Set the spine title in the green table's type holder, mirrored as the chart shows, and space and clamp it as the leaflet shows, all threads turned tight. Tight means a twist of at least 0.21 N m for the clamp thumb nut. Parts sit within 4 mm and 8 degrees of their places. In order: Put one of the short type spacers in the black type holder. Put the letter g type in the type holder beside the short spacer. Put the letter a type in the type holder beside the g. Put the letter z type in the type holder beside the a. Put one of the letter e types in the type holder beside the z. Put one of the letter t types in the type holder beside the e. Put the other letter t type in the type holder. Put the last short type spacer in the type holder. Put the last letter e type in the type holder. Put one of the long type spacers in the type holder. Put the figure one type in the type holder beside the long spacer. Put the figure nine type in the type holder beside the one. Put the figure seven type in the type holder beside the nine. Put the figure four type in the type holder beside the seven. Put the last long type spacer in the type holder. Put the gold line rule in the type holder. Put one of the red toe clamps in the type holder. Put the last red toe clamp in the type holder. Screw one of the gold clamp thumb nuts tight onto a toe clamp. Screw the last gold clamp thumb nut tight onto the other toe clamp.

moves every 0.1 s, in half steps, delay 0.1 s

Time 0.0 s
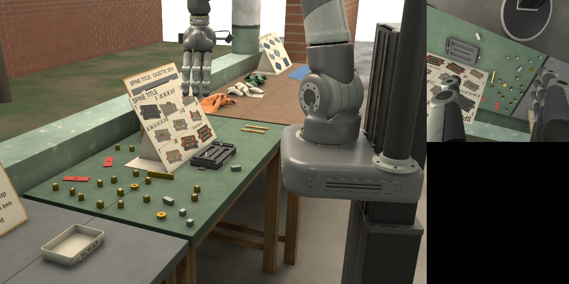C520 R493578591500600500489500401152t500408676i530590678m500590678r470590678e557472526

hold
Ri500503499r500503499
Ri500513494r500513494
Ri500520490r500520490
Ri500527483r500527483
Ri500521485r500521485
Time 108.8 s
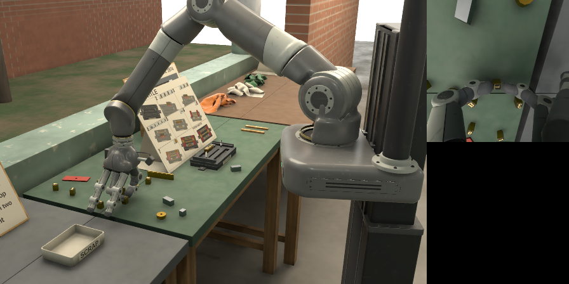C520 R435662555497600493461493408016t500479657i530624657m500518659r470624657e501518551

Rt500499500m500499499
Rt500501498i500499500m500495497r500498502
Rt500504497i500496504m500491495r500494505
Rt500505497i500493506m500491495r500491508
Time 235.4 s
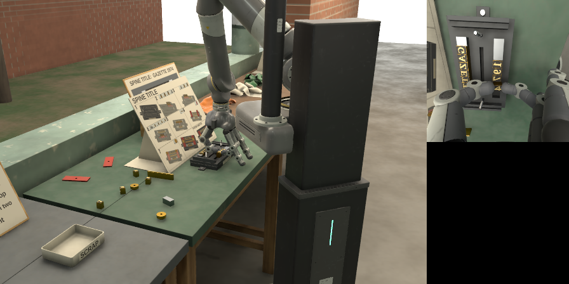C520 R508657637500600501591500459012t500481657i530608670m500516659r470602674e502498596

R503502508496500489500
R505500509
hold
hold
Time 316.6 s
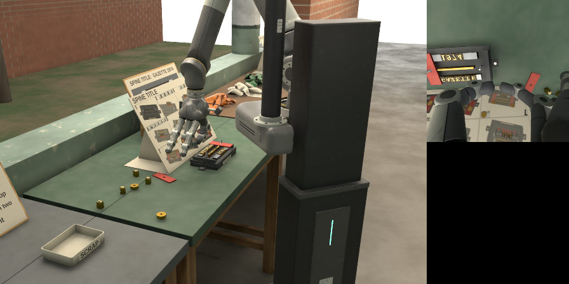C520 R487641622499600499450498413007t500482658i530624657m500513660r470624658e527483606

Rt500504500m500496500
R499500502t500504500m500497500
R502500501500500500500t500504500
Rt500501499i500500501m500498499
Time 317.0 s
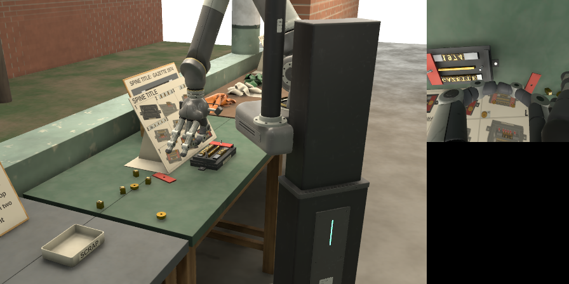C520 R487641622500600499450499413000t500487658i530624657m500508660r470625657e526483604

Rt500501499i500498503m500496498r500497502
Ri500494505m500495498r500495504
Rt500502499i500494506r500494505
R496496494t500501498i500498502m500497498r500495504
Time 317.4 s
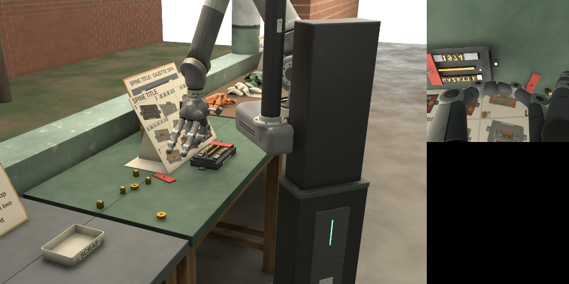C520 R487641622500600499450499413000t500488658i530621660m500507660r470621660e526483604

R486484481t500497499i500502498m500503499r500499501
R471476461i500505495m500505499r500504496
R450480433t500488502i500506495m500515500r500507494
R438494412t500483502m500519500
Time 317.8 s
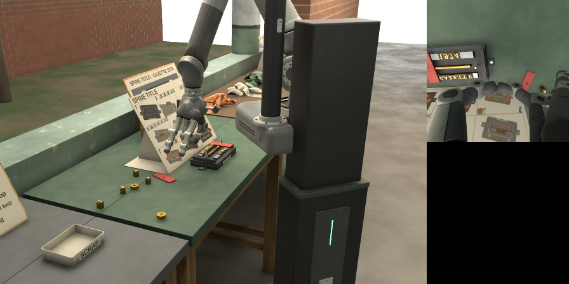C520 R484638617499600499450499413000t500486657i530620661m500509659r470619662e527481601

R433520408497500501500m500515501
R443546421
R463568449t500496500m500503500
R482574477t500499499
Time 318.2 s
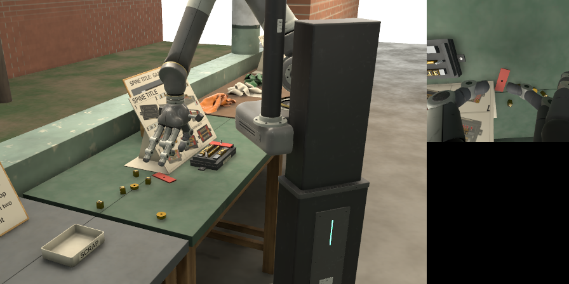C520 R470642599499600499450499414033t500470659i530625657m500527660r470624657e516485593

R491560492
R494542499
R495528502
R497520503
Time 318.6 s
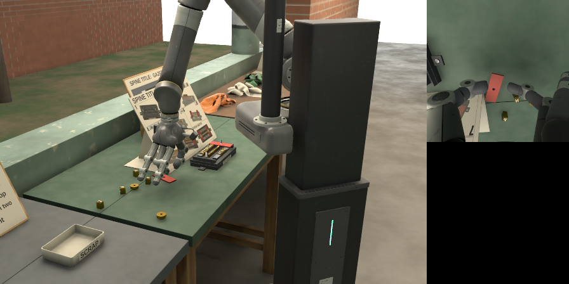C520 R467656595500600498450498414036t500469658i530625657m500528660r470624657e504495593

hold
R500502500
hold
hold
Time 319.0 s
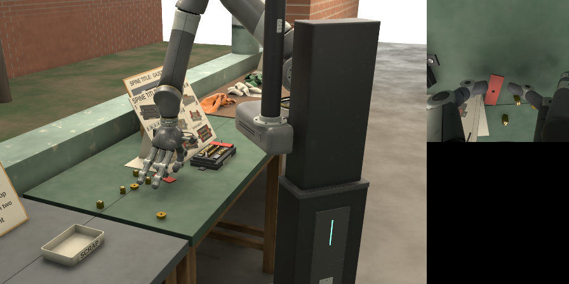C520 R466658595499600498450498414036t500469658i530625657m500528660r470624657e502497594

hold
R502510501500498500500
R502524501t500501500
R500530500m500499500
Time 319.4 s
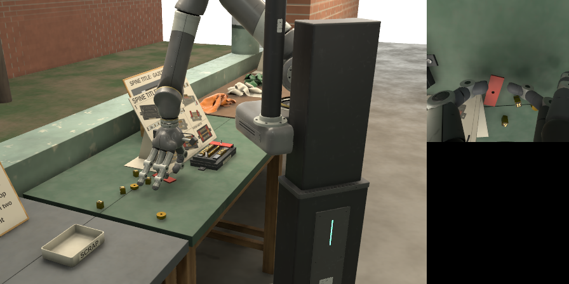C520 R467660595499600498451498413036t500469658i530625657m500528660r470624657e502497594

R499528497t500501500
R498516499
hold
hold
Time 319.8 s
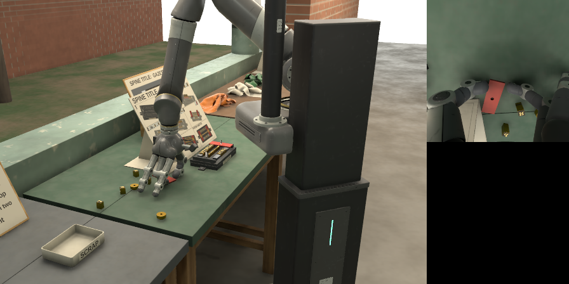C520 R466665595499600498451498413034t500470658i530625657m500527660r470624657e498502595

Rt500504500m500496500
Rm500495500
Rt500504500m500495500
Rt500501500m500495500
Rt500500499m500498499r500499501
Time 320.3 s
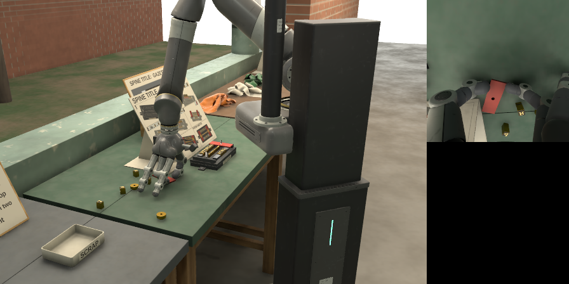C520 R466665595499600498451498413028t500473658i530625657m500524660r470624657e498501595

Rt500502498i500496504m500495497r500493506
Ri500492507
Rt500504498i500490508m500495498r500492506
Ri500492506m500496499r500492506
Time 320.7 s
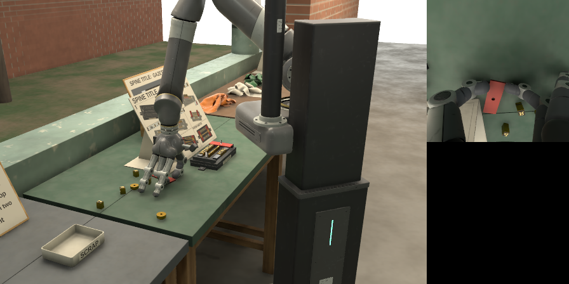C520 R466665595499600498451498413027t500472658i530621661m500522659r470619661e498502595

Ri500495504r500492506
R502500501i500493505m500496499r500492505
R503500499t500503499i500494504r500492505
R509500493i500497502m500496499r500492505
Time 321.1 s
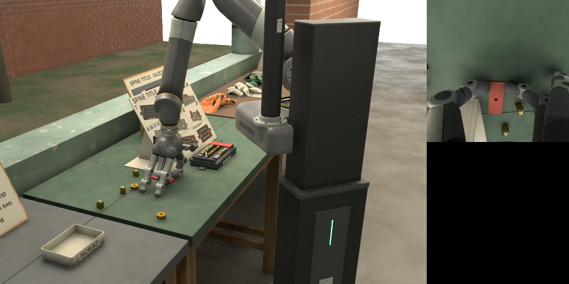C520 R466664595499600498451497413025t500474657i530614666m500521659r470613666e498501595

R518500488503498499500t500503499i500496503r500492505
R527500479503494499500t500504499i500495503m500495498r500492505
R534502471501492498500i500497502r500492504
R537502470501492498500
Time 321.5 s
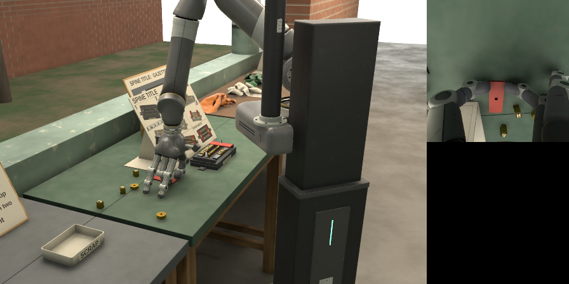C520 R469664592498600497452497412024t500474658i530610669m500521660r470607670e499500594

R536502472503492497500i500497501r500494503
R531504474503492497500
R527504477503494497500i500497502
R519504486i500494504
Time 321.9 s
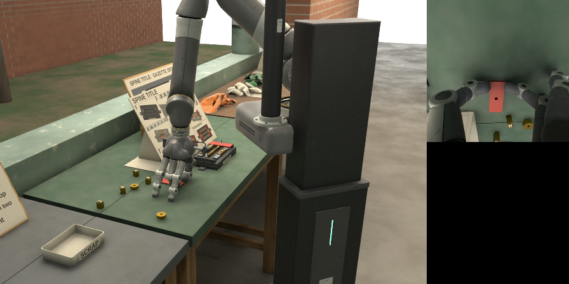C520 R476664586497600497456496410024t500474658i530607670m500521660r470604671e500498590

R512504492502496496500
R506504496i500497502
hold
hold
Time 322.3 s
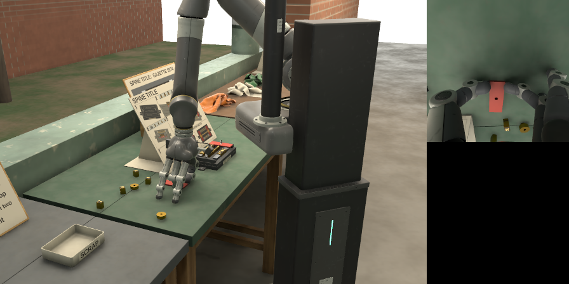C520 R478664584498600496458496410024t500474658i530606671m500521660r470603672e500498589

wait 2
Rt500502499i500499500m500497499r500498501
Rt500499500i500499500m500499500r500499500
Rt500498500i500500501m500502500r500499500
Rt500497500i500499501m500503500r500500501
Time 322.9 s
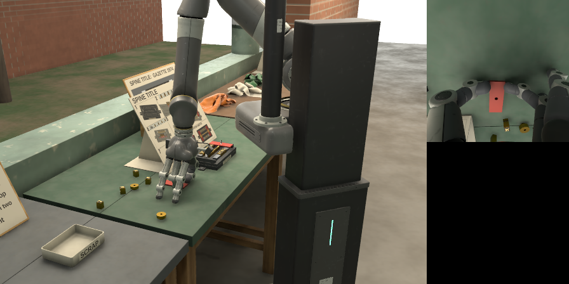C520 R478664584498600496458496410024t500474658i530606671m500522660r470604671e500498589

R503504499t500496500i500499501m500505500r500499501
Rm500504500
hold
hold
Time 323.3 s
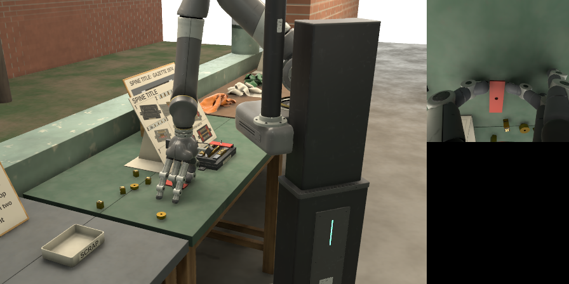C520 R478664584498600496458496409032t500471658i530607671m500526660r470605671e500498589

Ri500498501r500498501
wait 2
Rr500497501
hold
Ri500498501r500497502
Ri500497502
hold
R502494501
R502478501
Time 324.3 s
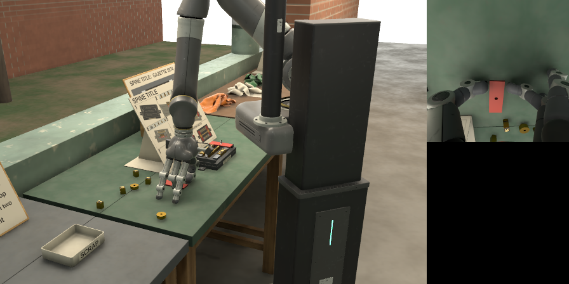C520 R478664584498600496458496409034t500469658i530607671m500527660r470604671e500498589

R500458500i500499501
R499442502i500509494m500501500r500510494
R486450507i500511493r500517489
R466478514t500501500r500518488e509492495
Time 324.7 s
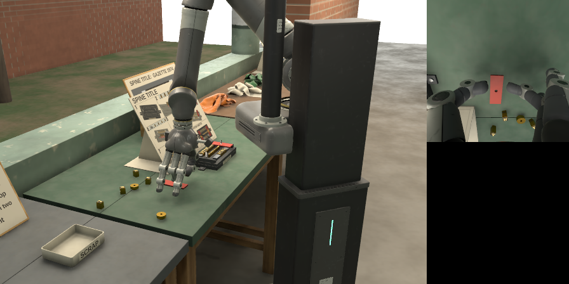C520 R478655585499600498458497409034t500469658i530607671m500527660r470604672e507491588

R459506515501502498500i500508494e483514499
R469524511r500507495
R483528510r500504497
R491524507i500505496
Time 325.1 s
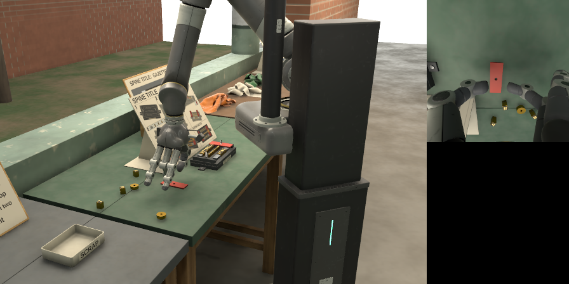C520 R471655587500600498458498409034t500470658i530617664m500528660r470623659e505492588

R495514502i500505496r500501499
R497506501i500505495
hold
Ri500504496
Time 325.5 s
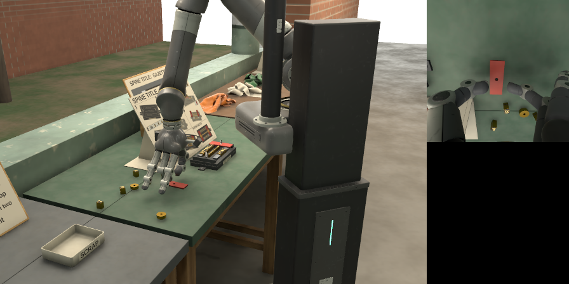C520 R470658588499600498457498410034t500470658i530622660m500528660r470624657e502496589

hold
Ri500505496
Ri500505496
Ri500503497
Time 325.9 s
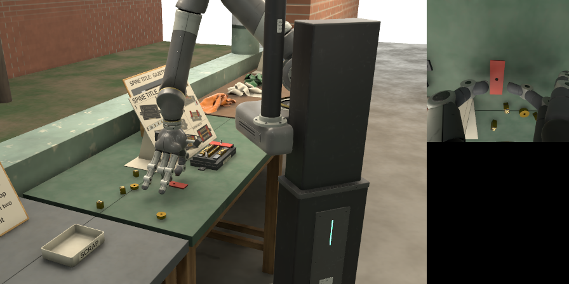C520 R470658588499600498457498410034t500470658i530623658m500528660r470625657e502495589

hold
R500506500
R500518500i500503497
R503526499t500501500i500502498m500497499r500499500
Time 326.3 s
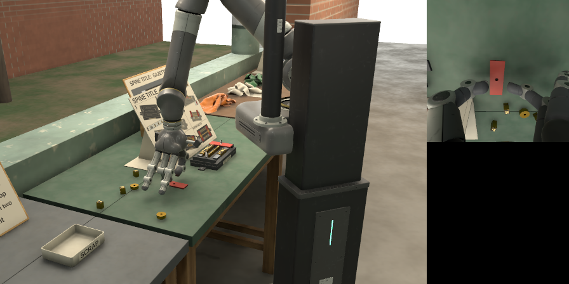C520 R470659588499600498457498410034t500470658i530622660m500528660r470625657e502496589

R503530499t500503499i500499501m500495498r500496504
R500524500t500501500i500503497m500498499r500501500
Ri500504496m500501500
Rm500502501
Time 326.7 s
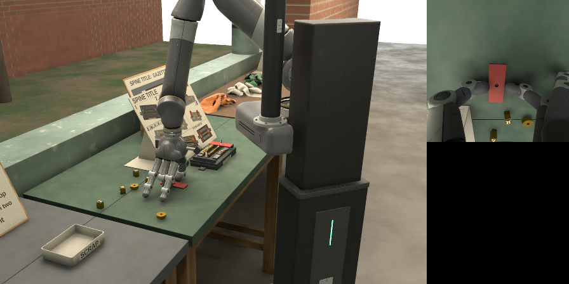C520 R470665588499600498457498410029t500472657i530621660m500524659r470624658e497500589

Rt500503500m500497501
Rt500505500r500501499
Rt500505500m500495500
Rt500499500m500495500
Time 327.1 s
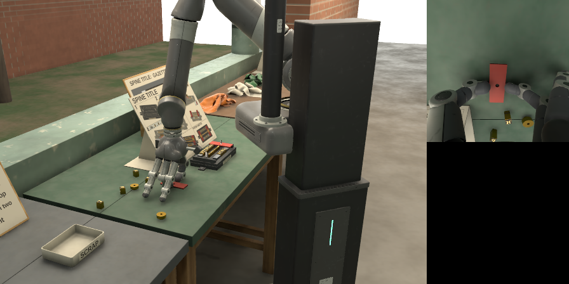C520 R470665588499600498457498410025t500474658i530621661m500523660r470623658e497500589

Rt500500499i500503497m500497498r500501499
Rt500502498i500499500m500495497r500497502
Ri500496503r500494505
Rt500504499i500496503m500496499r500493506
Ri500497502r500496503
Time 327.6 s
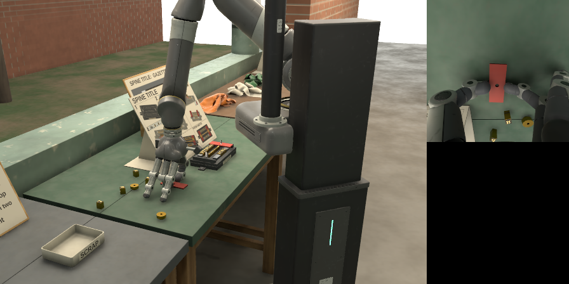C520 R470665588499600498457498410024t500474658i530616665m500522659r470617663e497500589

Ri500497502r500497502
Rm500495498r500497502
Rr500495503
R502500501
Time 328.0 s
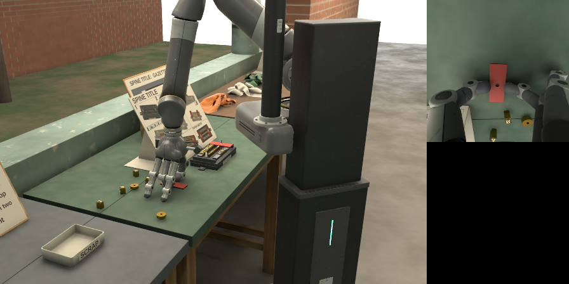C520 R470664588499600497457497410024t500474658i530612667m500522660r470613666e498500591

R502494501i500499501r500494504
R502480501r500493504
R502464501
R502446501r500496502
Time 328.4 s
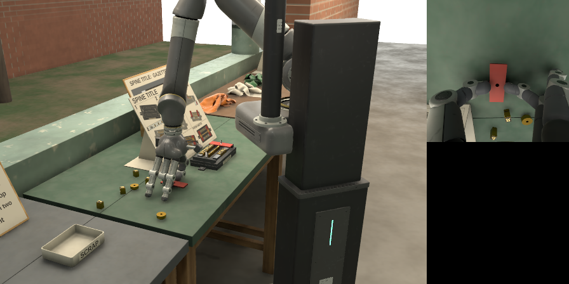C520 R470663588499600497457497410024t500474658i530610669m500522660r470607670e499499590

R502432505r500495502
R512424523
R527424542
R544446569500498500500
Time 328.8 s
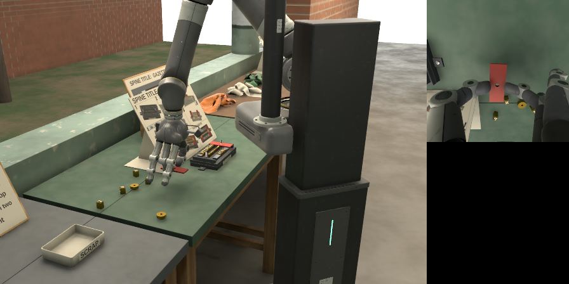C520 R471648590499600498458498409024t500474658i530611669m500522660r470601673e511488590

R557470590
R562488599
R560498598501498498500e534494547
R558506593501498498500e527500544
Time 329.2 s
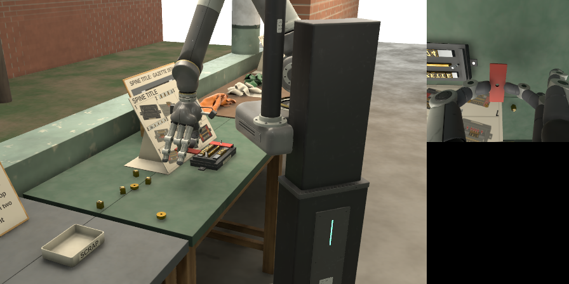C520 R483640608498600498459498409024t500474658i530611668m500522660r470600673e525482600

R553510584e522506544
R540518563e509512539
R526526540e493516532
R512526518e485516520
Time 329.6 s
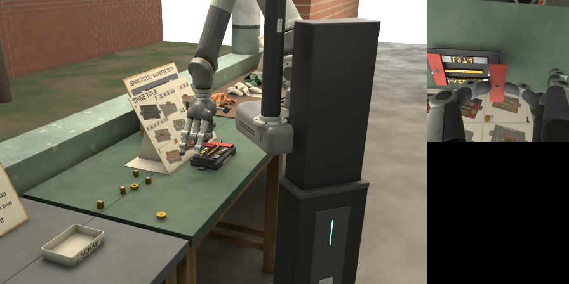C520 R494643626499600498459497409024t500474658i530611668m500522660r470600673e530483610

R503520508e484514511
R503516503e486510507
R500512500e489508504
R500508500500498500500e493506501
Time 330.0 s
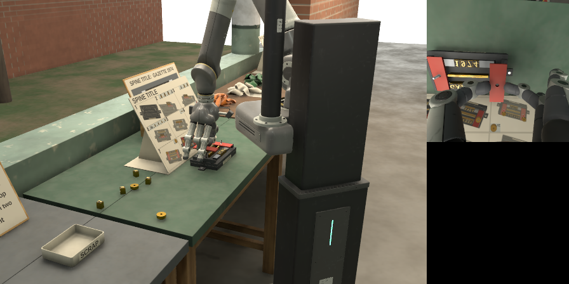C520 R496648629499600498459498409024t500474658i530611668m500522660r470600673e527486614

R500502500e498502499
hold
hold
hold
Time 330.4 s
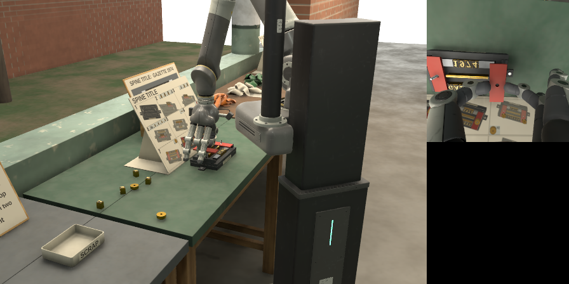C520 R496649629499600498460498408024t500474658i530611668m500522660r470600673e526487614

R502504501500502500500
R503512503499502502500
R501516503
R502516501
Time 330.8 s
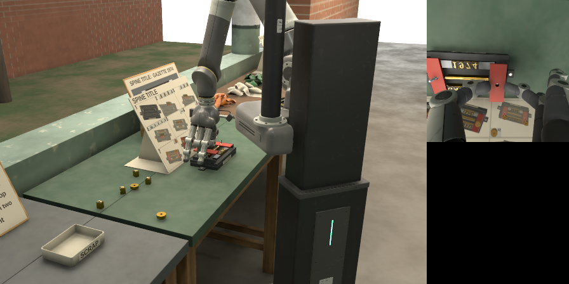C520 R496651630499600498459497409024t500474658i530611668m500522660r470600673e526488615

R501516498
R500516500
R500512500
hold
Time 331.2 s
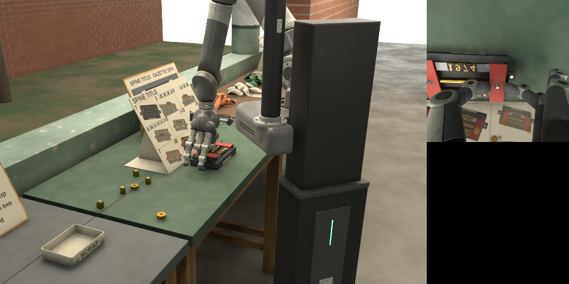C520 R496654629499600498459497409024t500474658i530611668m500522660r470600673e523490618

hold
hold
Rt500502499m500498499
R500500500t500500501m500499500
Rt500498500m500502500
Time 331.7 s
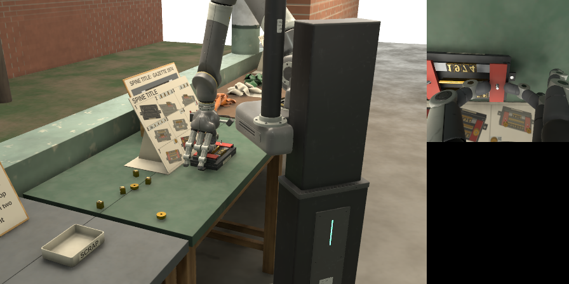C520 R496655629498600498459497409024t500474658i530611668m500522660r470600673e523491618

Rt500497500m500503500
Ri500506495m500505500r500511494
Ri500510492r500518489
Rr500518488
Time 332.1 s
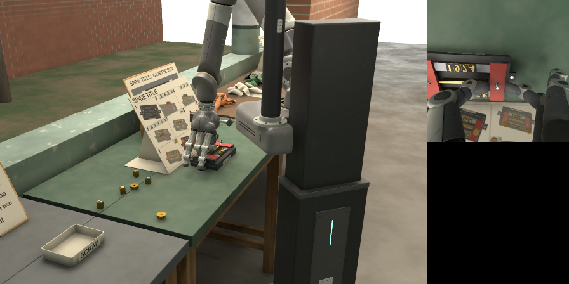C520 R496655629498600498459497409029t500472658i530611668m500524660r470603672e523491618

Ri500509493r500512491
Ri500509492r500508494
Ri500505496r500505496
R502490501i500505496
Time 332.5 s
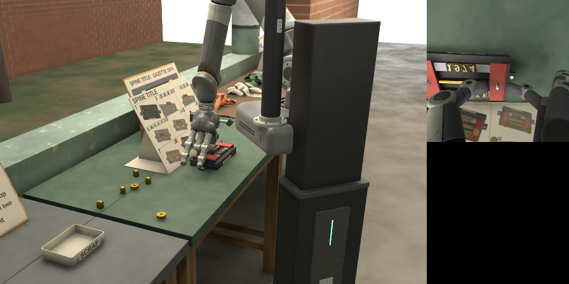C520 R496655629498600498459497409032t500471658i530620661m500527660r470622659e523491618

R502474501i500504496
R492460492498506499500t500501500m500499500r500503497
R478448480498518499500i500503497
R456454461498534499500i500505496
